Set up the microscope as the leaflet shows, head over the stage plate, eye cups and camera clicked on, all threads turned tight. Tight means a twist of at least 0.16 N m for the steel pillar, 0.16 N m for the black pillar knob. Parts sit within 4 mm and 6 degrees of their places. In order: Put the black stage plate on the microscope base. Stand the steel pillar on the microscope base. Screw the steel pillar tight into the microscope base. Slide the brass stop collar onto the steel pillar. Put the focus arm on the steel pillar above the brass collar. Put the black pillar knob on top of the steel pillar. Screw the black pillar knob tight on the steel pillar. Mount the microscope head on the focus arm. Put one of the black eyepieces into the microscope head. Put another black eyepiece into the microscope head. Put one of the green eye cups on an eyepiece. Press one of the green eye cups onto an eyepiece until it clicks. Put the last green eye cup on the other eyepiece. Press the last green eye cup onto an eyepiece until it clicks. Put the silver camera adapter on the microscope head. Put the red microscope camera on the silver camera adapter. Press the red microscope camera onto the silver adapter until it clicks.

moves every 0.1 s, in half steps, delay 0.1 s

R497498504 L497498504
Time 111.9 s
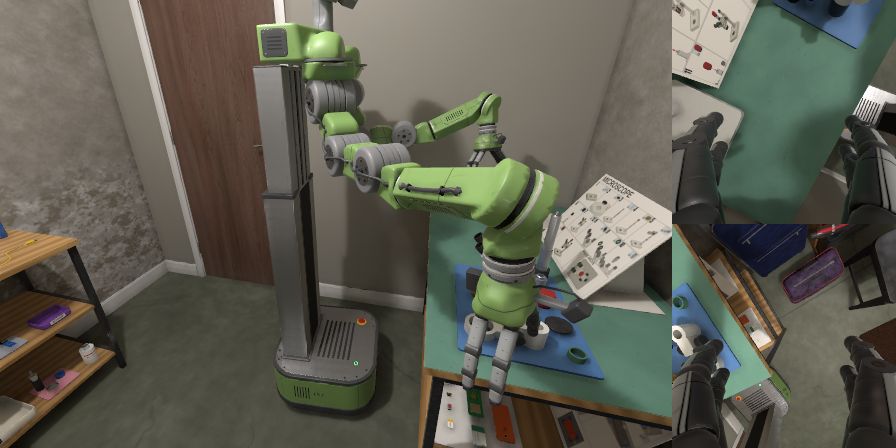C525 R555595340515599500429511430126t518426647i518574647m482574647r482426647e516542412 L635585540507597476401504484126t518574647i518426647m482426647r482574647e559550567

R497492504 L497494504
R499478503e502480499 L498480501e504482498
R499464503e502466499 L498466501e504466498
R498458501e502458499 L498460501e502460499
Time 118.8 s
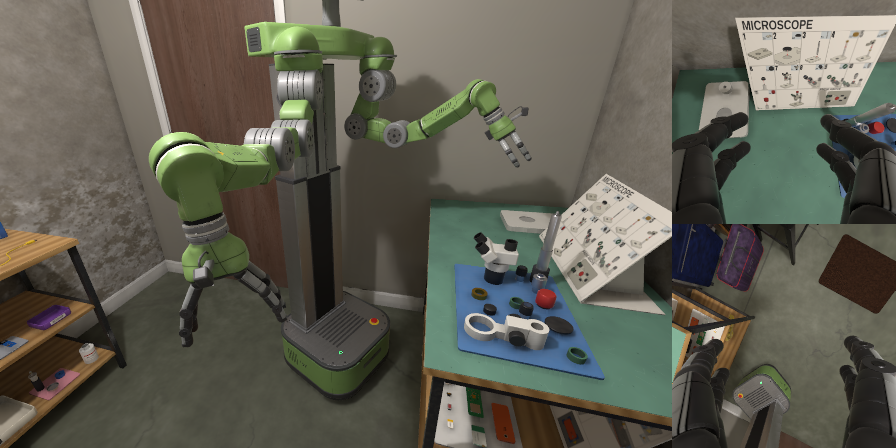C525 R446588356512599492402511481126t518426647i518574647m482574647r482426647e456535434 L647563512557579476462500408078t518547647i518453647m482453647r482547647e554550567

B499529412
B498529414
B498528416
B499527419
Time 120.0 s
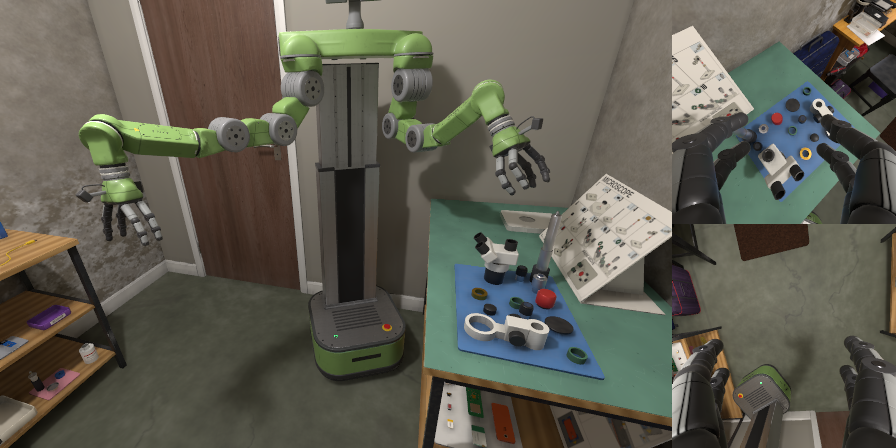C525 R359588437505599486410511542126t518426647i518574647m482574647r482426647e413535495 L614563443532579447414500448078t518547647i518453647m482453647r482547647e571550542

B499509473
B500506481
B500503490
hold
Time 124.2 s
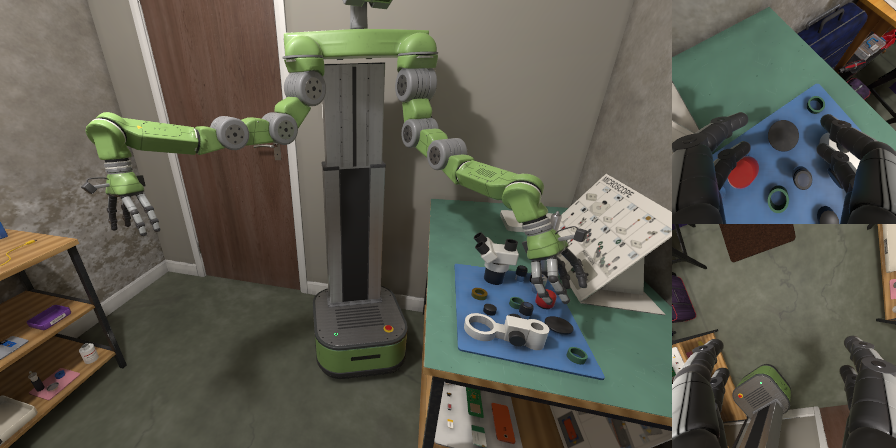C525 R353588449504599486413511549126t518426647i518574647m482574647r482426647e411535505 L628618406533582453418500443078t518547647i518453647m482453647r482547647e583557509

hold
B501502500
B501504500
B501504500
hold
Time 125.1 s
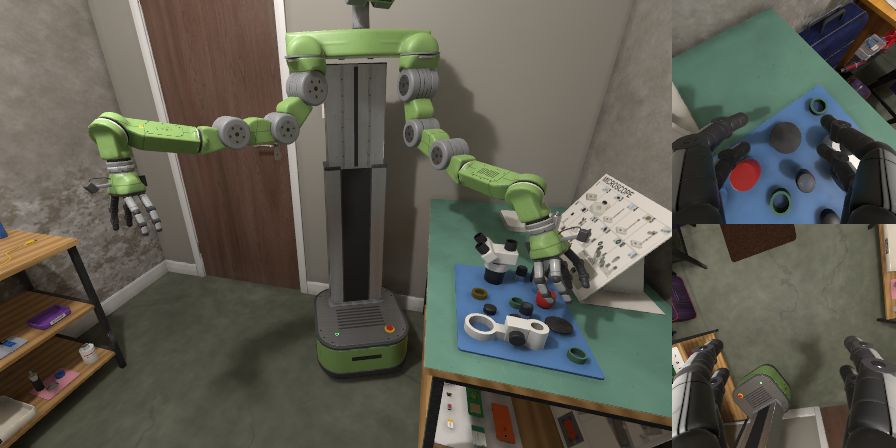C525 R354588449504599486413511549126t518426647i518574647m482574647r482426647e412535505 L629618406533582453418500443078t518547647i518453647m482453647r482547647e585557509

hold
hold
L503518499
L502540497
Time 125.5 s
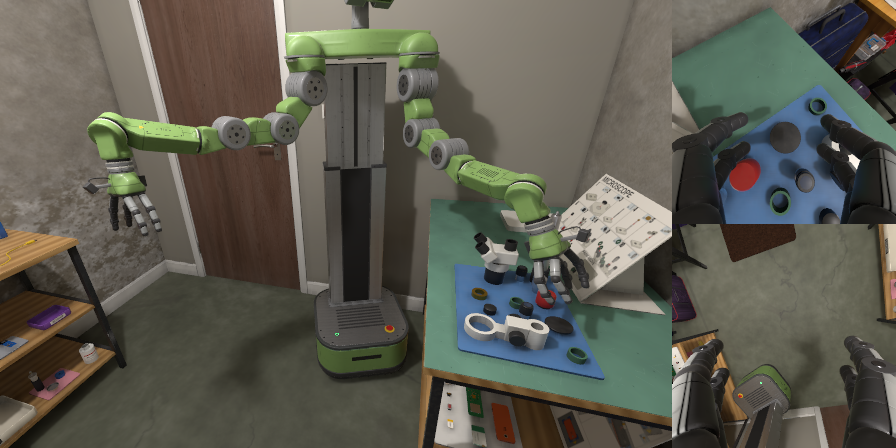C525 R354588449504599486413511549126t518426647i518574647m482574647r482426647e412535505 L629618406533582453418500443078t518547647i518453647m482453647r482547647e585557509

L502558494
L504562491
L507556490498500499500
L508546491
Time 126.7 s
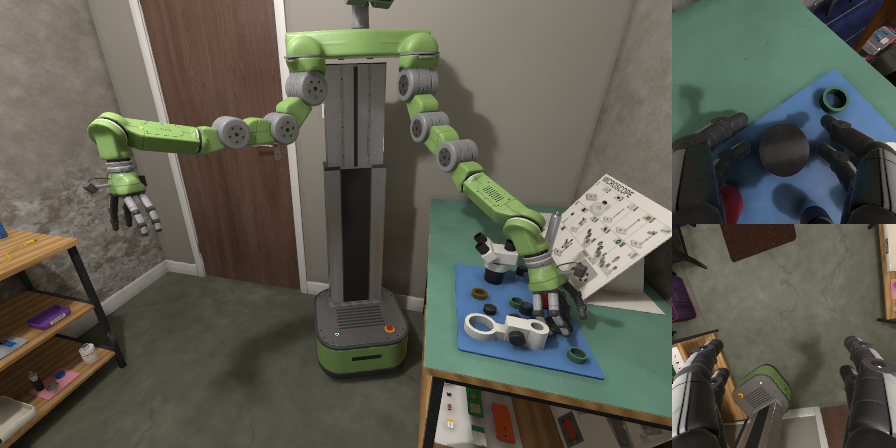C525 R354588449504599486413511549126t518426647i518574647m482574647r482426647e412535505 L631639402533582453418500442078t518547647i518453647m482453647r482547647e588557499

Lt500497500i500503500m500503500r500497500
Lt500491500i500508500m500508500r500492500
Lt500488500i500512500m500512500r500488500
L501498503t500497500i500502500m500502500r500498500
Lt500491498i500515498m500515498r500485498
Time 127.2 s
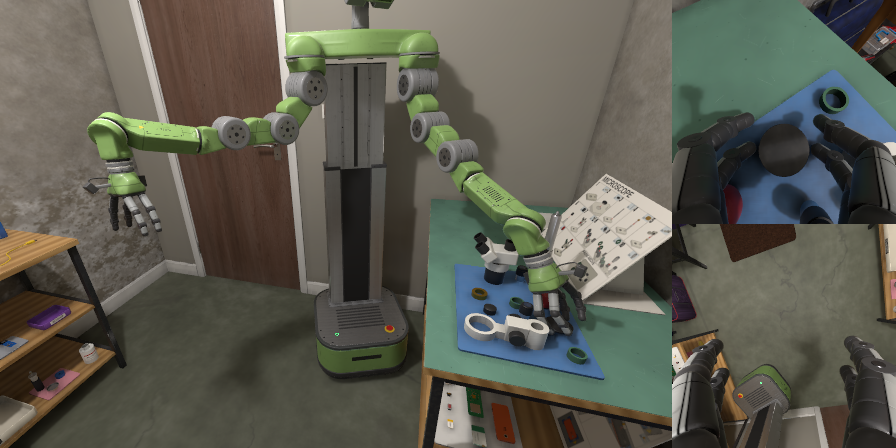C525 R354588449504599486413511549126t518426647i518574647m482574647r482426647e412535505 L631639402533582453418500442063t518539647i518460647m482460647r482540647e588557499

Lt500498500i500502500m500502500r500498500
Li500502500m500502500r500498500
Lt500489498i500515497m500519496r500481496
Lt500477494i500532490m500534490r500466490
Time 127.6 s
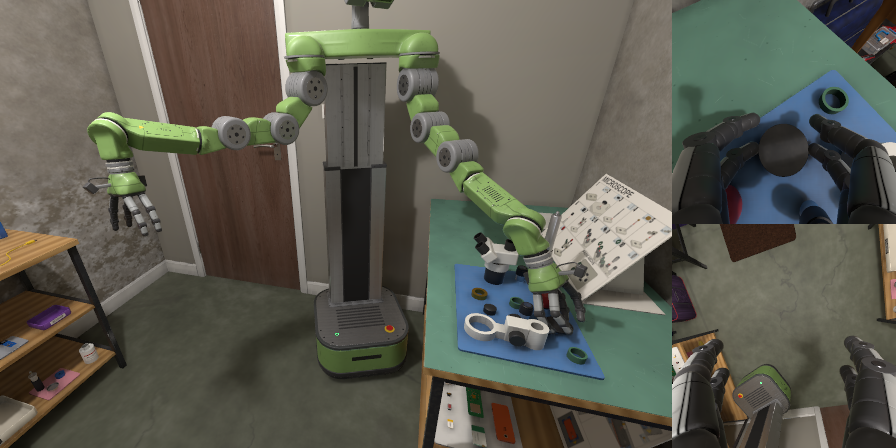C525 R354588449504599486413511549126t518426647i518574647m482574647r482426647e412535505 L631638402533582453418500442052t518534647i518466646m482464647r482536647e588556499

Lm500534489r500466489
Lt500510503i500486504m500502501r500498501
Lt500518505
L501496503i500477506
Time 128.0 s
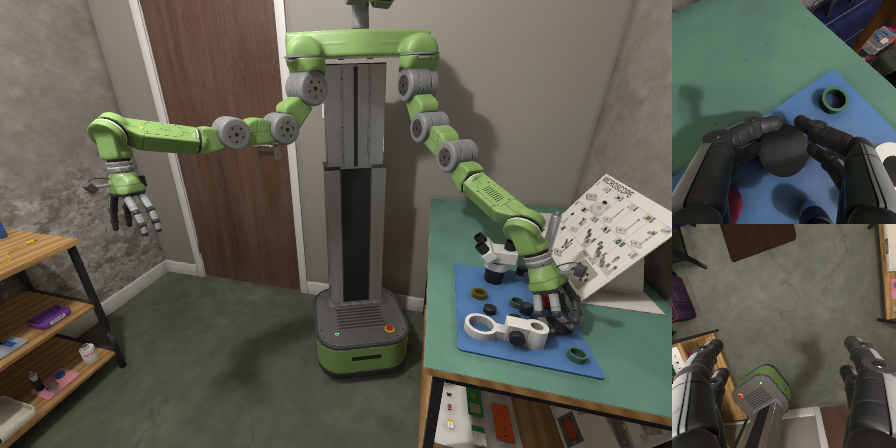C525 R354588449504599486413511549126t518426647i518574647m482574647r482426647e412535505 L631638402533582453418500442025t518523645i518483644m482465647r482536647e588556499

L502480504m500504500r500496500
L504456505r500495499
L508430510500498500500m500505499
L512412518502496501500r500494499
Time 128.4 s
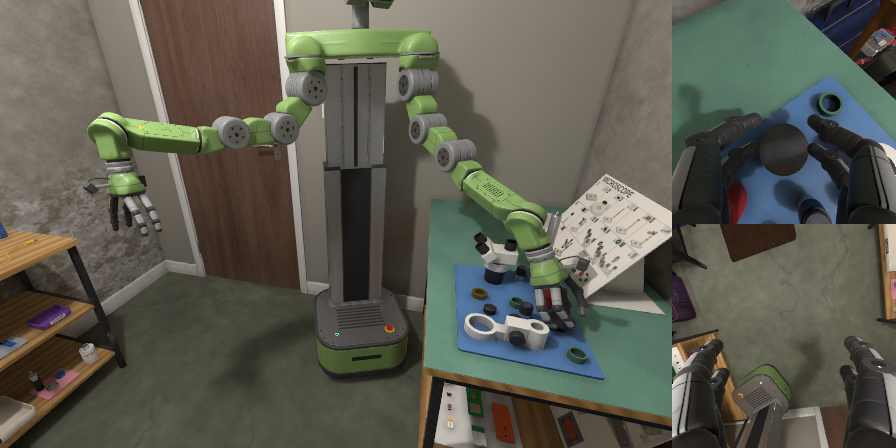C525 R354588448504599486413511549126t518426647i518574647m482574647r482426647e412535505 L631634402533582453418500443049t518533647i518467647m482464647r482536647e587557501

L525398531501494503500m500506499r500494499
L538392543502490504500
L551396559504486505500m500507499r500493499
L559404570504484505500
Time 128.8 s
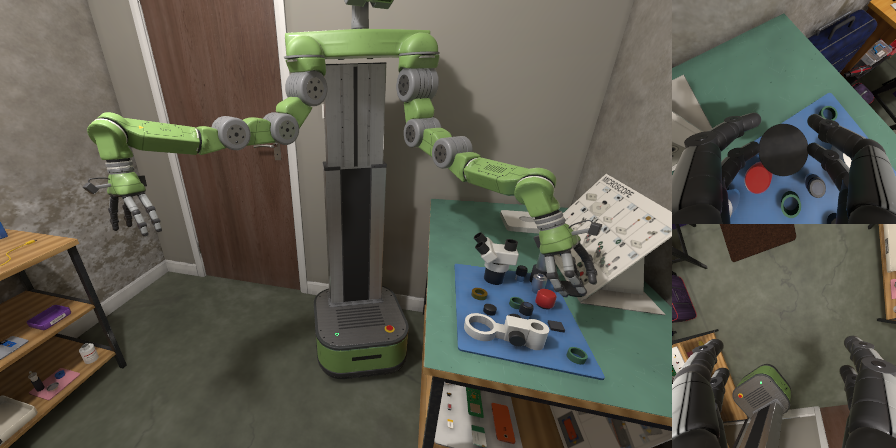C525 R354588449504599486413511549126t518426647i518574647m482574647r482426647e412535505 L637612409534583455421499438050t518533647i518467647m482464647r482535647e587556508

L564418580505480506500m500508498r500492498
L567426587505478506500
Re499502497 L569436593505476506500m500509498r500491498e518474530
L570444599505472506500
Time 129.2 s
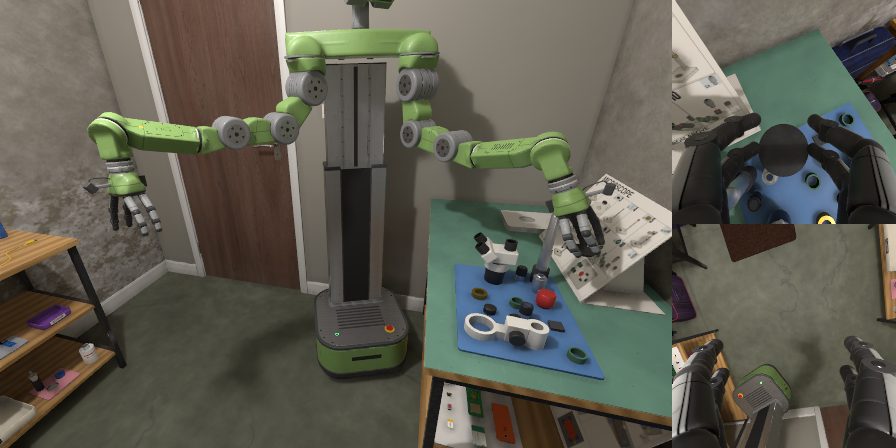C525 R354588449504599486413511549126t518426647i518574647m482574647r482426647e412535505 L650595426536585462431497428050t518533647i518467647m482465646r482535646e590553516

L571454602507470505500
L569464608507468505500m500510499r500490499
L567470611507466505500
L565478615505466503500
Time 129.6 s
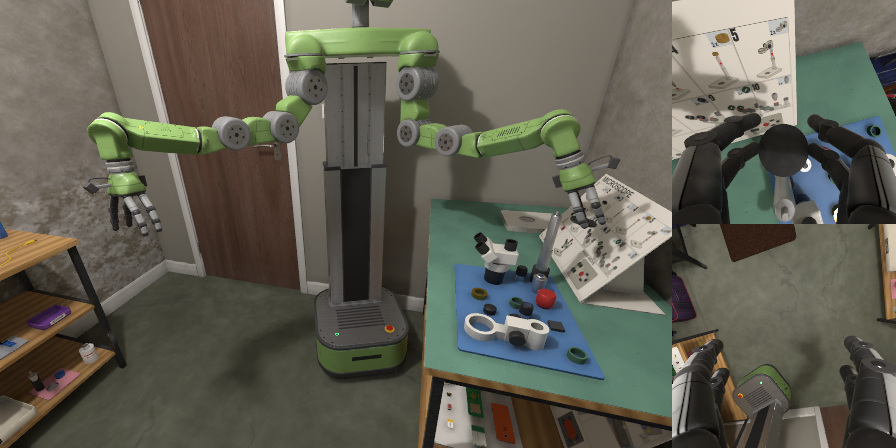C525 R354588449504599486413511549126t518426647i518574647m482574647r482426647e412535505 L663586447540587472447497415050t518533647i518467647m482465647r482535647e593549524

L562486618506464502500m500511498r500489498
L558494620506464502500
L556500621504464501500r500488498
L552508623506462499500m500512498
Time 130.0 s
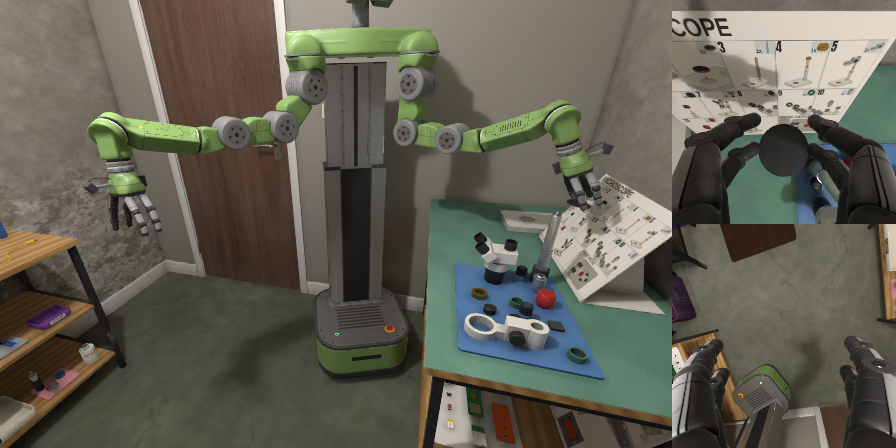C525 R354588449504599486413511549126t518426647i518574647m482574647r482426647e412535505 L675584470544589485469499405050t518533647i518467647m482465647r482535647e595549531

L548516625504462498500
L543522624504464498500r500487498
L541526625503466495500m500513498
L537530622502466494500
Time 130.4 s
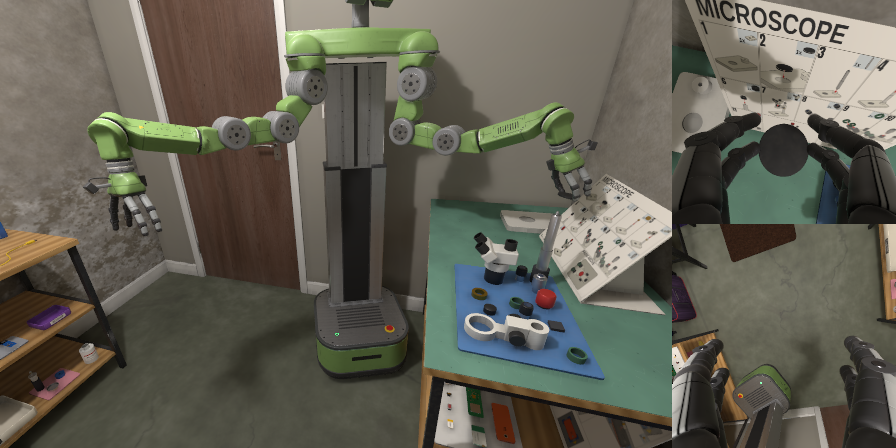C525 R354588449504599486413511549126t518426647i518574647m482574647r482426647e412535505 L685587496547588498494501400050t518533647i518467647m482465647r482535647e595552540

L533538622502468494500r500486498
L531542621503470492500m500514498
L527548620503472492500
L524552618503476492500r500485498
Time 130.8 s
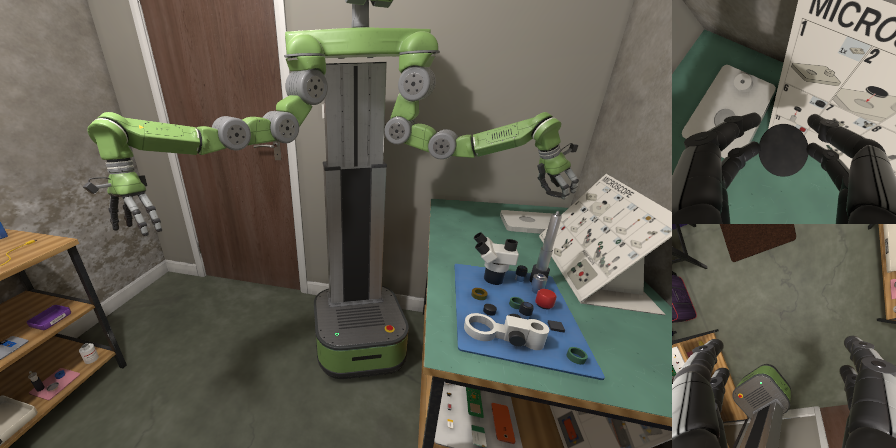C525 R354588449504599486413511549126t518426647i518574647m482574647r482426647e412535505 L691595521551586509516501401050t518533647i518467647m482465647r482535647e593557547

L520560616502478494500m500515498r500485497
L520566613502480494500
L519572607500482493500m500515497r500484497
L514580599502486494500m500516497
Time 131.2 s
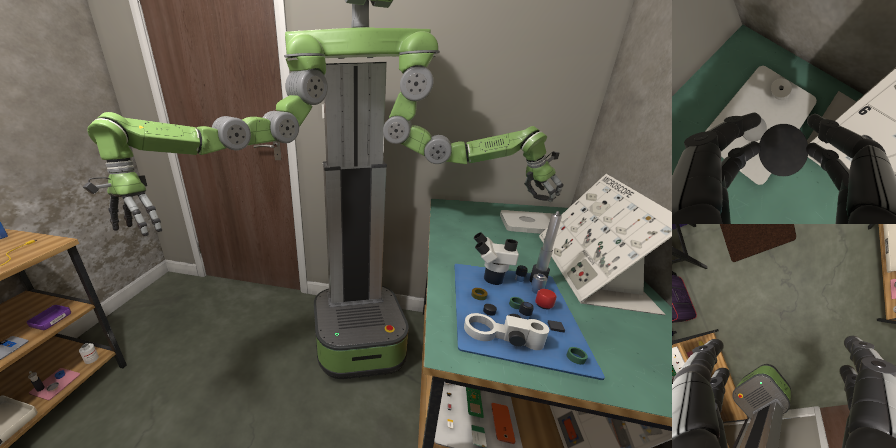C525 R354588449504599486413511549126t518426647i518574647m482574647r482426647e412535505 L696607544552584517531501405050t518533647i518467647m482465647r482535647e590563553

L511584583501490496500
L510582563
L507572539501498498500m500517496r500483496
L503556521501498498500
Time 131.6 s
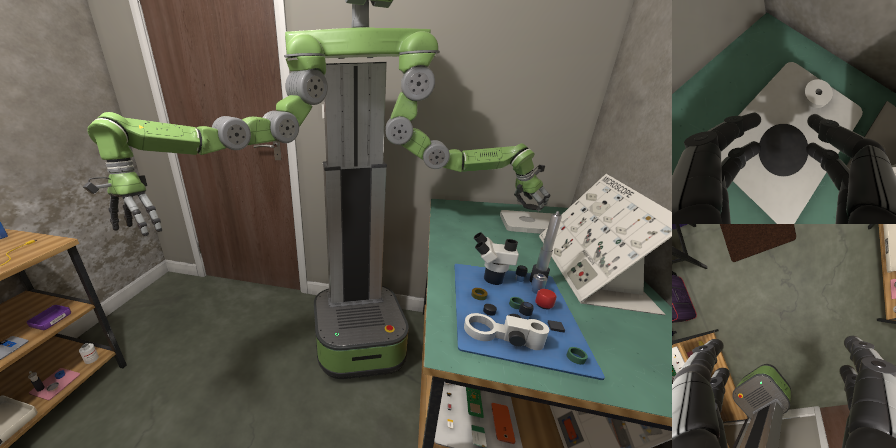C525 R354588449504599486413511549126t518426647i518574647m482574647r482426647e412535505 L698624560553582521537500407050t518533647i518467647m482465647r482535647e589568557

L502532508
Lm500517496
Lr500482496
Lm500518496
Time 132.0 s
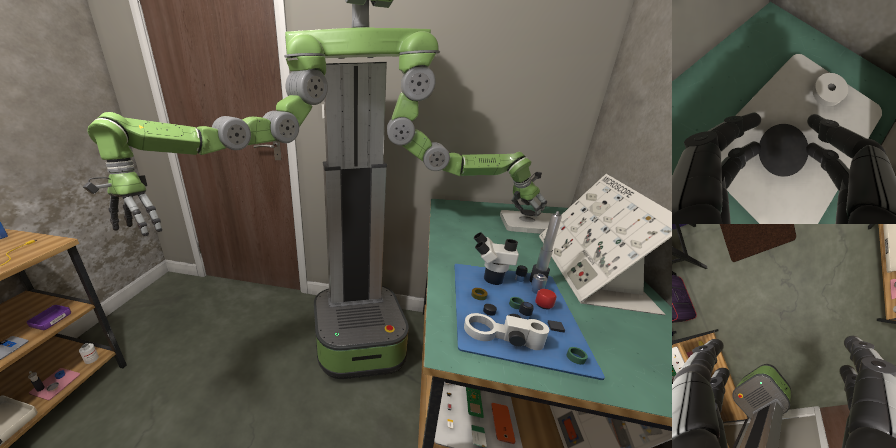C525 R354588449504599486413511549126t518426647i518574647m482574647r482426647e412535505 L698629561553582522537500407050t518533647i518467647m482465647r482535647e589570557

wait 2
L502502501r500481495
L500502500m500519496
hold
Lr500481495
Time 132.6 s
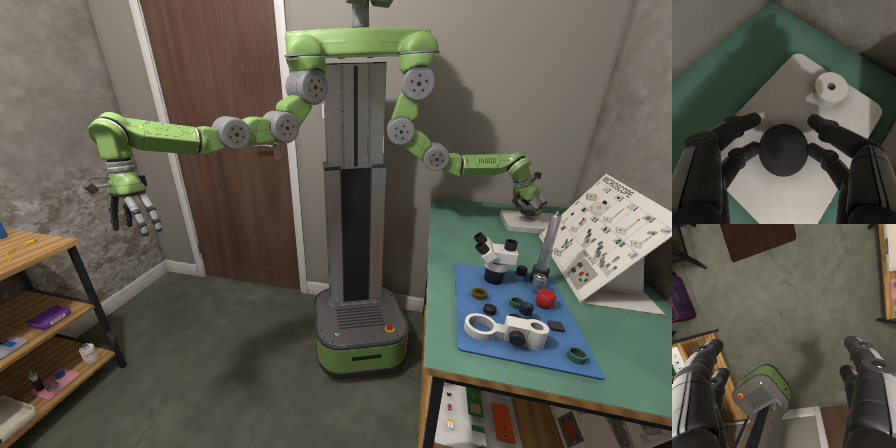C525 R354588449504599486413511549126t518426647i518574647m482574647r482426647e412535505 L698630561553582521537500407050t518533647i518467647m482465647r482534647e589571557

Lm500520495
Lr500480495
L502506501
L503518502
L504524501r500479495
L503522502m500521495
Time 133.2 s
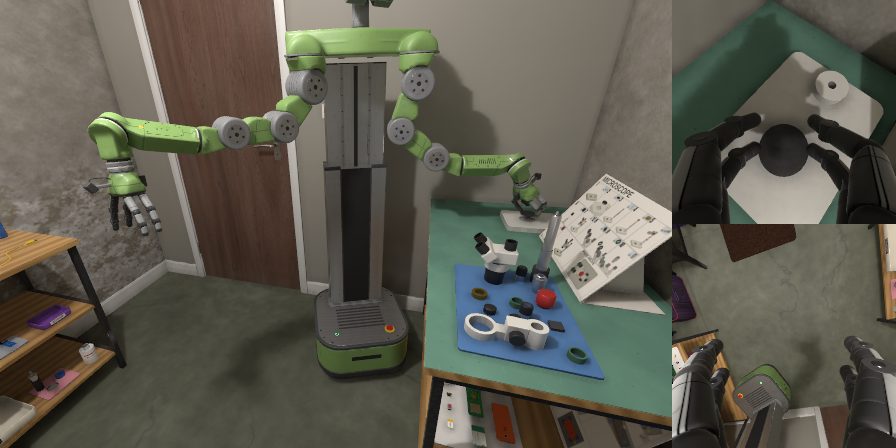C525 R354588449504599486413511549126t518426647i518574647m482574647r482426647e412535505 L698630561553582522537500407050t518533647i518467647m482466647r482535646e589571557

L502518501
L501514503
Lr500478495
hold
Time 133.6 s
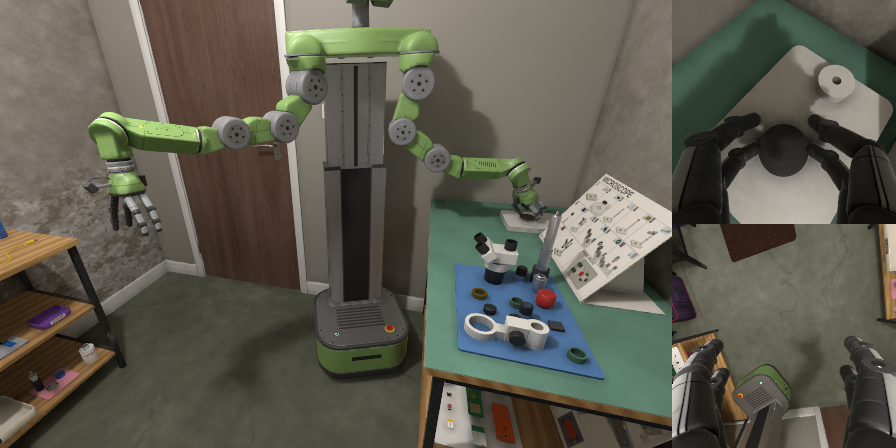C525 R354588449504599486413511549126t518426647i518574647m482574647r482426647e412535505 L699635561553582522537500407050t518533647i518467647m482466647r482534646e590572557

Lm500522495
L502502501
Lm500522494r500477495
Lt500510500i500490500m500487500r500513500
Lm500482499r500517499
Lm500481499r500519499
Lm500482498r500518498
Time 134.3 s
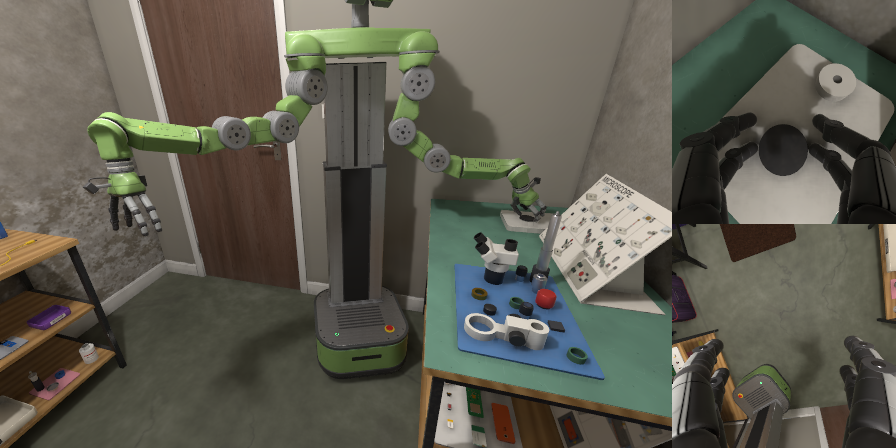C525 R354588449504599486413511549126t518426647i518574647m482574647r482426647e412535505 L698635561553582521537500407060t518538647i518463647m482462647r482538647e590572557

Lm500493499r500509499
Lm500507501r500497501
Lm500513501r500489501
Lm500513501r500487501
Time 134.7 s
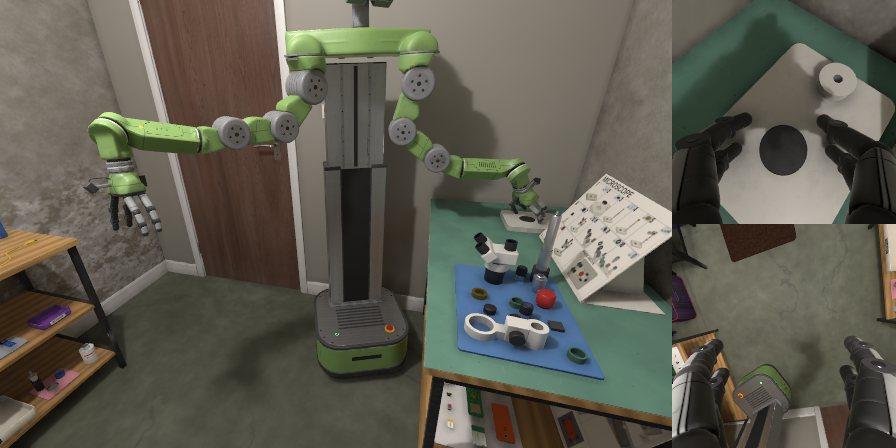C525 R354588449504599486413511549126t518426647i518574647m482574647r482426647e412535505 L698635561553582521537500407069t518542647i518457647m482445646r482556645e590572557

Lm500516500r500490500
Lm500516500r500490500
Lm500514500r500494501
Lm500505500r500499500
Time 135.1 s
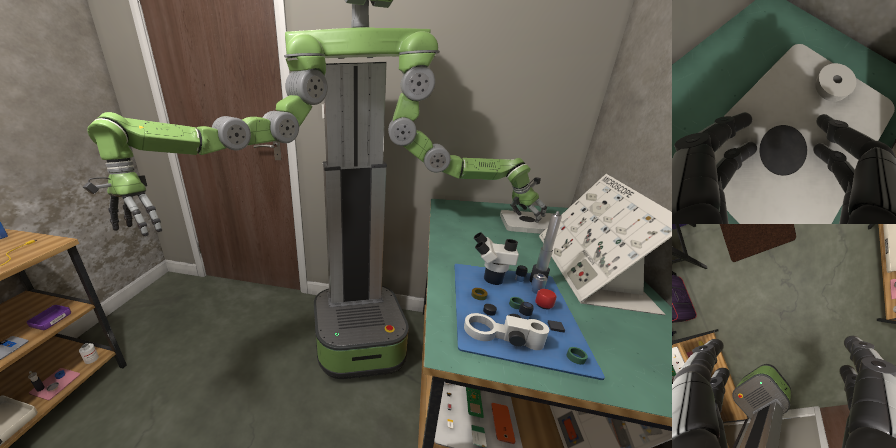C525 R354588449504599486413511549126t518426647i518574647m482574647r482426647e412535505 L698635561553582522537500407069t518543647i518457647m482463646r482542646e590572557

Lm500493501r500503500
Lm500490500r500504500
Lm500485500
Lm500483499r500501500
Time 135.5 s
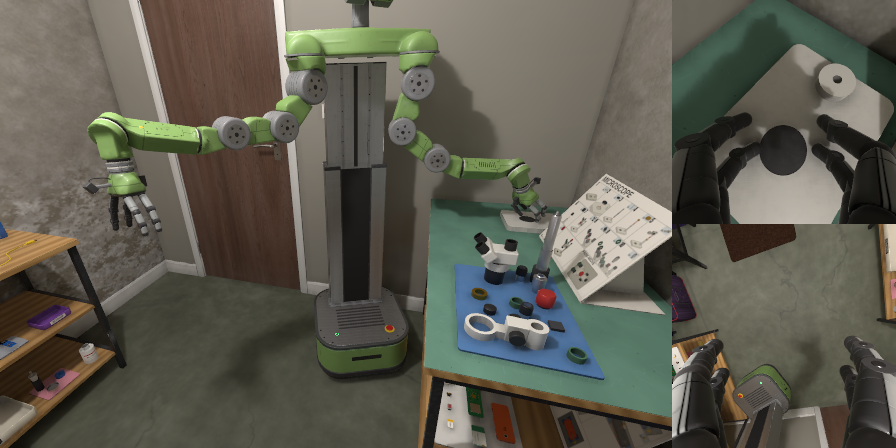C525 R354588449504599486413511549126t518426647i518574647m482574647r482426647e412535505 L699635561553582521537500407069t518543647i518457647m482465647r482542646e590572557

Lm500483498r500499500
Lm500490499r500498500
Lm500504500r500497500
Lm500510501r500496500
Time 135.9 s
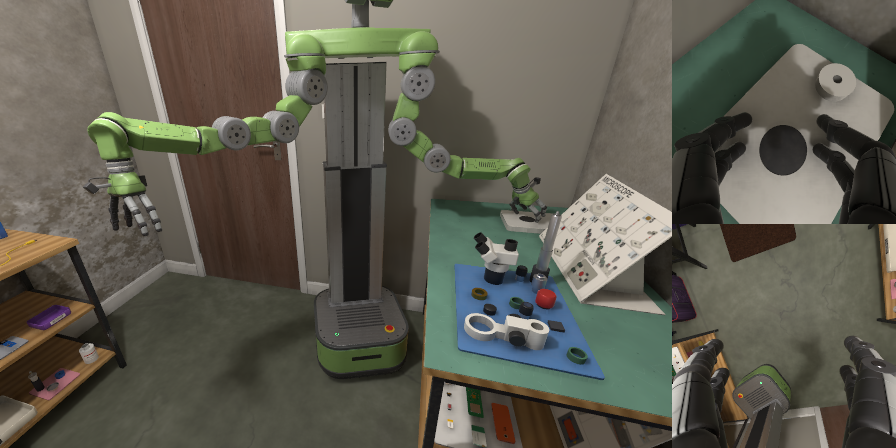C525 R354588449504599486413511549126t518426647i518574647m482574647r482426647e412535505 L699635561553582521537500407069t518543647i518457647m482446645r482542646e590572557

Lm500510501r500495500
hold
Lm500504500r500498500
Lm500505500r500501500
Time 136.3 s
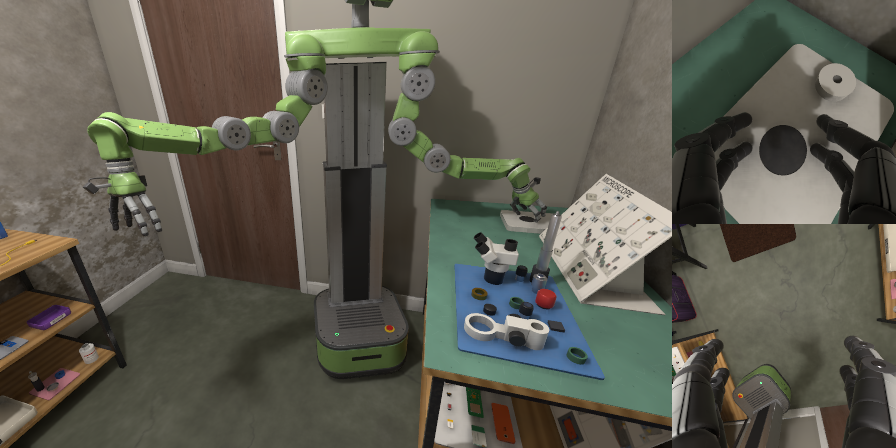C525 R354588449504599486413511549126t518426647i518574647m482574647r482426647e412535505 L698635561553582521537500407069t518543647i518457647m482456646r482539646e590572557

Lm500506500r500504500
Lm500503500r500506500
L498494496498500499500r500508500
L493480488497500501500m500498500r500507500
L490464472493496503500m500497500r500501500
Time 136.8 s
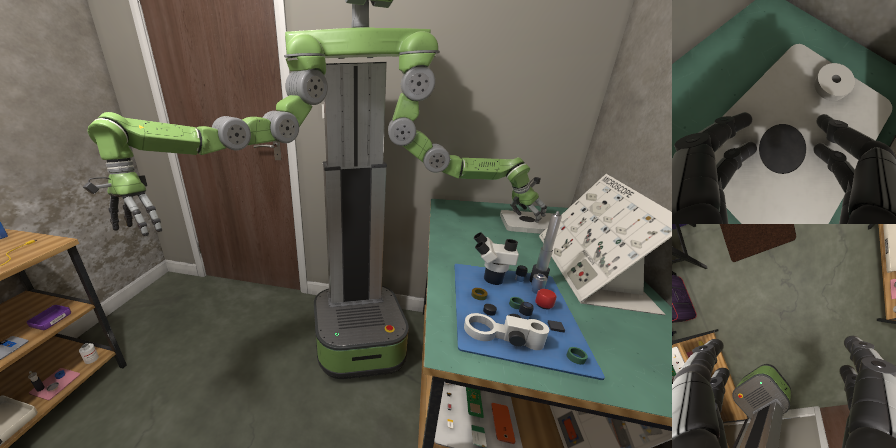C525 R354588449504599486413511549126t518426647i518574647m482574647r482426647e412535505 L698634560553582521537499407069t518543647i518457647m482461646r482545646e590572557

L487456448488494507500r500497500
L480446426487492505500
L473436411491492503500
L469428404494494501500
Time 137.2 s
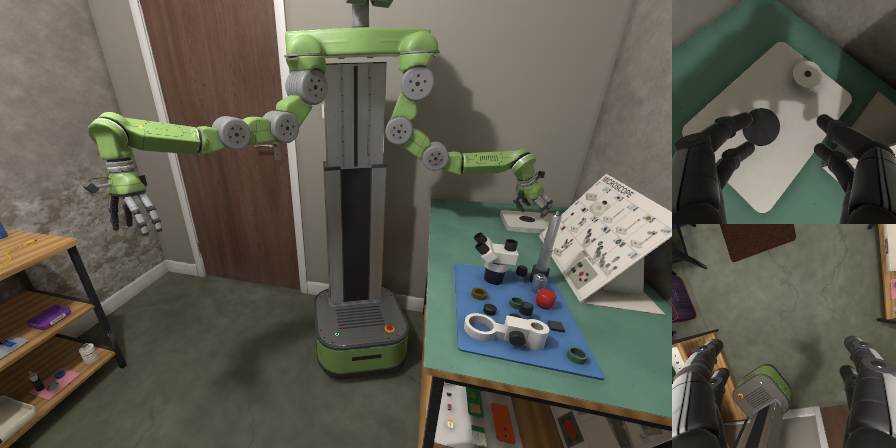C525 R354588449504599486413511549126t518426647i518574647m482574647r482426647e412535505 L694625548550585517541494409069t518543647i518457647m482458646r482544646e588569556

L467424403
L467424403
L467424403499500504500
L468424401501502506500
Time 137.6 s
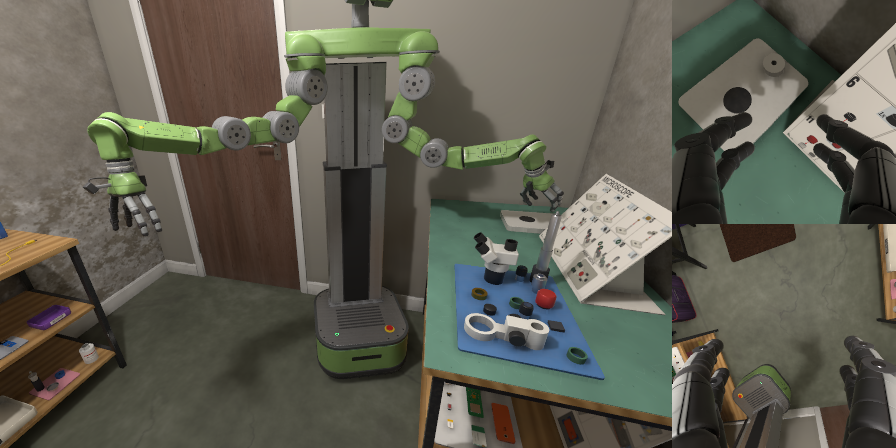C525 R354588449504599486413511549126t518426647i518574647m482574647r482426647e412535505 L687609528550585517543493410069t518543647i518457647m482458646r482543646e587566551

L468426398504502505500
L468428398507504505500
L467430395508504506500
L465432396508510506500
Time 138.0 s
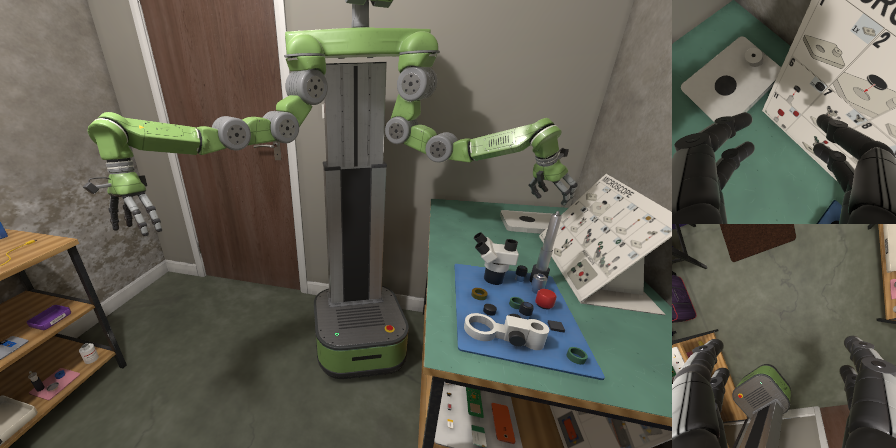C525 R354588449504599486413511549126t518426647i518574647m482574647r482426647e412535505 L681596510548586519542496409069t518543647i518457647m482458646r482543646e590559543

L463434395509516501500
L458438399508524496500
L452444400510532490500
L446450405511540483500
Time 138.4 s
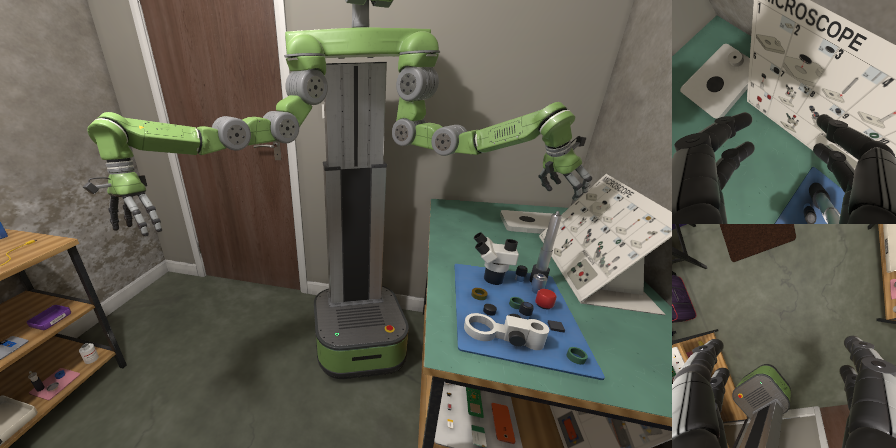C525 R354588449504599486413511549126t518426647i518574647m482574647r482426647e412535505 L673582488550584519532502405069t518543647i518457647m482458646r482543646e592550532

L441456413511544476500
L438468428512546472500
L438478445511544469500
L439488461511540466500e449538533
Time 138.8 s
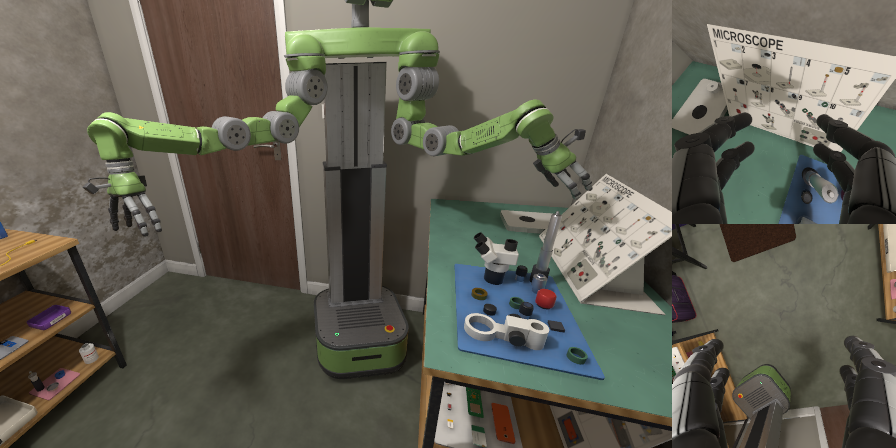C525 R354588449504599486413511549126t518426647i518574647m482574647r482426647e412535505 L659572467569572507500510400069t518543647i518457647m482458646r482543646e584550529

Re499502497 L439496473509536465500e452546542
L439506480504532466500
L440516485497528466500
L446536487487524467500
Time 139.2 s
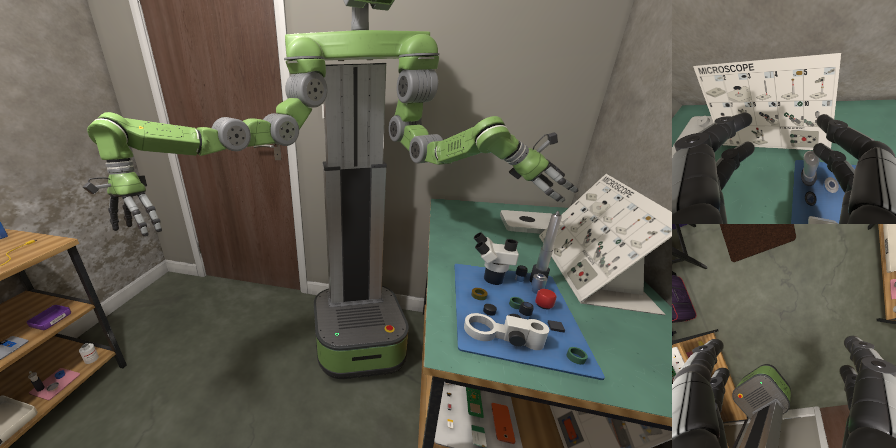C525 R354588449504599486413511549126t518426647i518574647m482574647r482426647e412536505 L646571461584553490478517404069t518543647i518457647m482458646r482543646e574558537

L456556487477518467500
L467566487470512472500
L478564490467506477500
L488546492474504485500
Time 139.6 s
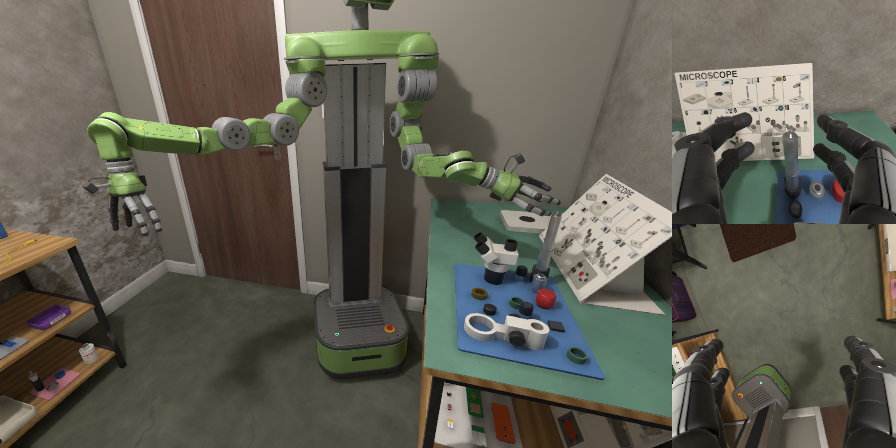C525 R354588449504599486413511549126t518426647i518574647m482574647r482426647e412536505 L637581457591531474470507405069t518543647i518457647m482458646r482543646e569568549

L497522498486502493500
hold
L502500504
hold
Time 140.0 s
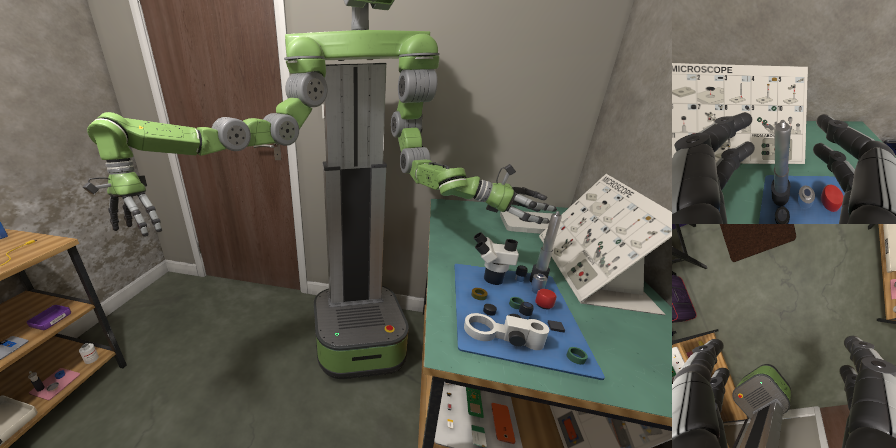C525 R354588449504599486413511549126t518426647i518574647m482574647r482426647e412536505 L636585456593524470469500405069t518543647i518457647m482458646r482543646e568572552

L508508503t500494500i500506500m500506500r500494500e501490496
L519522501502500501500t500489500i500511500m500511500r500489500e502494494
L526534498t500489500i500512500m500511500r500488500
L528540495t500491498i500514498m500514498r500486498
L528534495t500499500i500501500m500501500r500499500
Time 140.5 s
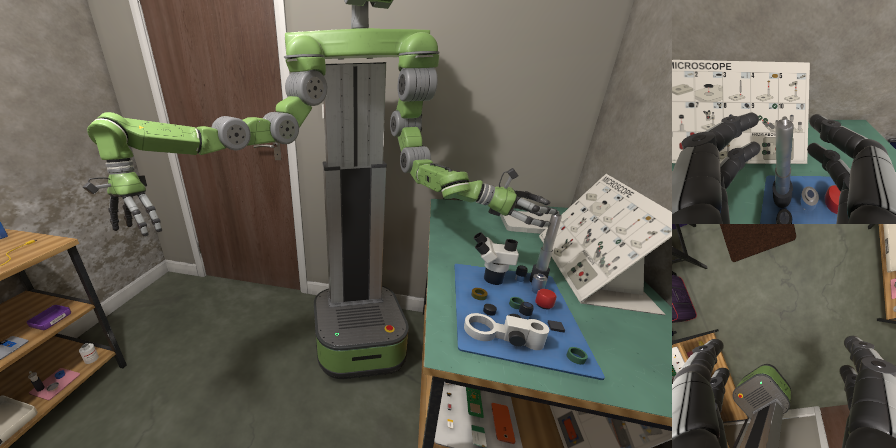C525 R354588449504599486413511549126t518426647i518574647m482574647r482426647e412535505 L639589456592524471470500405051t518533647i518466647m482467646r482534647e569572551

L522528496t500496500i500505500m500504500r500495500
L516520499t500500501i500498501m500498501r500502501
L510512500
L507506500
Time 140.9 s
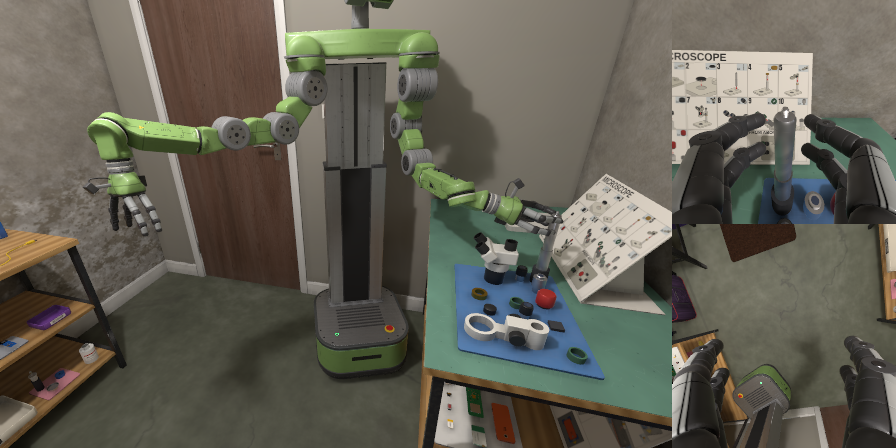C525 R354588449504599486413511549126t518426647i518574647m482574647r482426647e412535505 L644596454592524471470500405040t518529646i518472646m482472646r482528646e570573548

Lt500501500
hold
hold
Lt500494500i500506500m500505500r500495500
Lt500488500i500511500m500511500r500489500
